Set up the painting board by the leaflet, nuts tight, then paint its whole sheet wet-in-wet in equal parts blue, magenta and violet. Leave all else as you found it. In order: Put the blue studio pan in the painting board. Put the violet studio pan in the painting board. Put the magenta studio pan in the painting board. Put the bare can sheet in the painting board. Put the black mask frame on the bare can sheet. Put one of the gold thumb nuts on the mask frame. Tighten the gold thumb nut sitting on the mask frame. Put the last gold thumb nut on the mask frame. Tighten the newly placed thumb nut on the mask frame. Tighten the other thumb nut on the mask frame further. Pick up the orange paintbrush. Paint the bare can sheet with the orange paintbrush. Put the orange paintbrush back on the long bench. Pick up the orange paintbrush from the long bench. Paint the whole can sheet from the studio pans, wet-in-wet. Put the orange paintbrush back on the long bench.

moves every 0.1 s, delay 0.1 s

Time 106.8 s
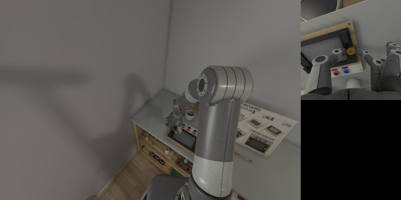C543 R546690368499600501428499569028t500473676i530611668m500524678r470611668e548542307

R499500500500443501500i500508493r500509493
R501500500501443500500i500505496r500506495
R500500499501448500500i500505496r500504496
R500500499500468500500i500503497
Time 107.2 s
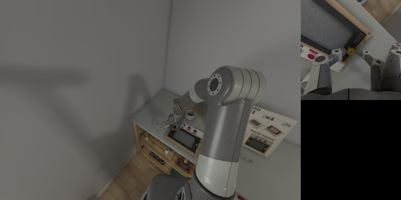C543 R545690368498600500400498498028t500473676i530619662m500524678r470622660e555543307

Ri500503497r500502498
Ri500502498
Rr500503497
R500500500500504500500t500505500m500495500r500504497
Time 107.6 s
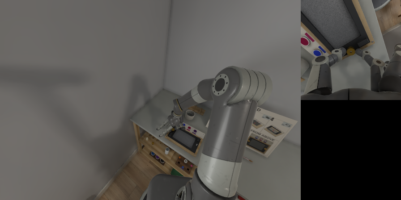C543 R546690368498600499405498470028t500473676i530624658m500524678r470621660e557543307

R500500500500525500500m500494500
R499500500500547500500t500505500m500494500
R500500501500556500500t500501500m500497499
R500500501500558500500t500504498i500498502m500492497r500499501
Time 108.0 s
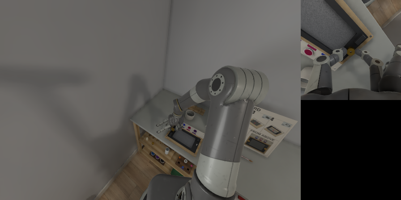C543 R545690368498600500400498507022t500476676i530624657m500521679r470624658e554543307

R500500501500558500500t500508497i500493506m500487495r500493506
R501499500500557500500t500510496m500484493
R501499500500557500500i500492506r500492506
R501499500499554500500t500510496i500492506m500484494r500492506
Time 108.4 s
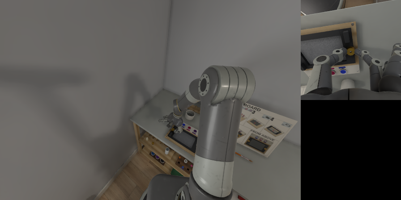C543 R545690368498600501443498582021t500477676i530619661m500520678r470620661e546542307

R501499500500533500500t500510497i500492506r500492506
Ri500492505r500492505
Ri500492505r500492505
Ri500492505r500492505
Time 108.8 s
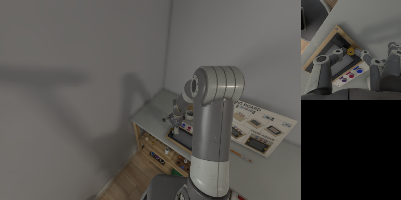C543 R545690368499600502491498600020t500477676i530610668m500520678r470610668e541542307

Rt500508497i500495503m500488496r500495503
Rt500503499i500501499m500496499r500501499
Rt500499500i500505497m500501500r500505497
R501499500500498500500t500498500i500505497m500502500r500505497
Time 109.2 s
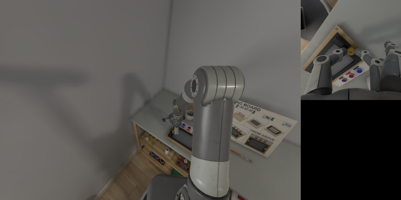C543 R545690368499600502491498600021t500477676i530603672m500521678r470603672e541542307

R501499500499494500500t500497500m500503500
R500500500500474500500
R499501500500453500500
R500500499500444500500i500508494r500508494
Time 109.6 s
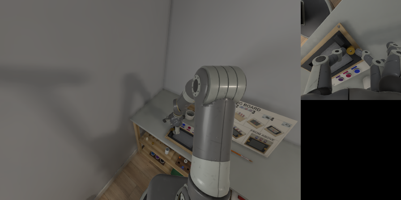C543 R546689368499600501473498596026t500474676i530608669m500523679r470608669e543542307

R500500499500443500500i500512491r500512491e516501500
R500500500500443500500i500512492r500512492
R499500500500444500500i500508494r500508494
R500500500500444501500i500505496r500505496
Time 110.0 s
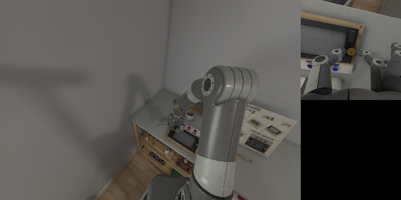C543 R545690368498600500409498541028t500473676i530618662m500524679r470618662e550542307

R500500500500447501500r500503497
R501500500500468500500i500503498
R500500500500490500500r500502498
hold
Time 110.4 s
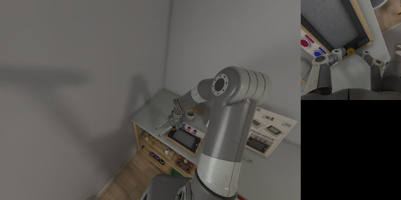C543 R545690368498600499405498470028t500473676i530625657m500524679r470623658e558544307

hold
R500500500500525500500t500505500m500494500
R500500500500550500500i500502498
R500500500500558500500t500505500m500493499
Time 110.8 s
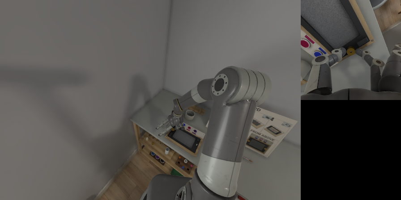C543 R545690368498600499401498485026t500474676i530623659m500523679r470624657e556543307

R500500500500557500500t500502499m500495498
R501500500500557499500t500505498i500500499m500490496r500496503
R501500500499557499500t500509497i500496503m500484494r500493506
R501499500500558500500t500509496i500493506m500483493r500492506
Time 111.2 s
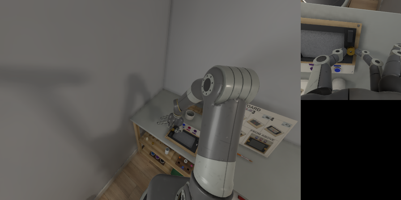C543 R545690368499600501434498575022t500476676i530620661m500521679r470623658e546542307

R501499500500554500500t500510497i500493505m500483494r500492506
R501499500500533500500i500495504r500492506
Ri500496503r500492505
R501499500500501500500i500494504r500492505
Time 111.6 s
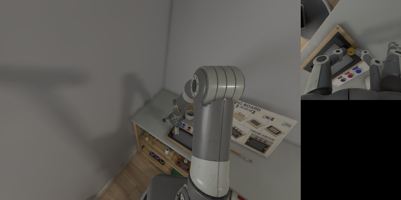C543 R546690368499600501490499599020t500477676i530612668m500520678r470614665e541542307

Ri500497502r500492505
Rt500507498m500488496r500495503
Rt500502499i500503498m500496499r500501499
R501499500500499500500t500499500m500501500r500505497
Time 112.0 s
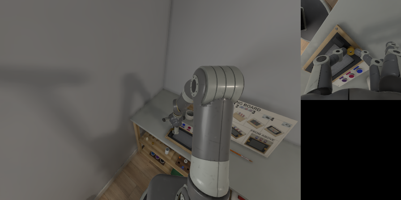C543 R546690368499600501491499600021t500476676i530608670m500520678r470605671e541542307

Rt500498500m500502500
R501499500t500497500m500503500
R500496500t500496500m500504500
R500492501t500492500i500507495m500509500r500507495
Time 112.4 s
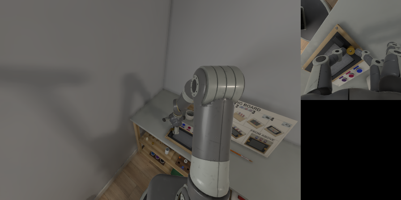C543 R546689368499600501491499600025t500474676i530610669m500523679r470610668e541542307

R502484507500497499500t500494500i500510492m500507499r500510493
R506479517501493497500i500511491r500510493
R512483533502487495500i500505496r500508494
R517492546502482493500i500505496r500506495
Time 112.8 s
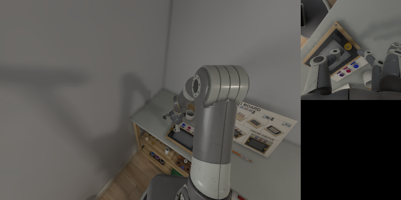C543 R548682374502600503483498598040t500468676i530617664m500530678r470619661e541541306

R520498554502480493500i500505496e498518525
R520499556504479493500i500505495e500520525
R520499556506478493500i500504496
R521500556506478493500i500504496
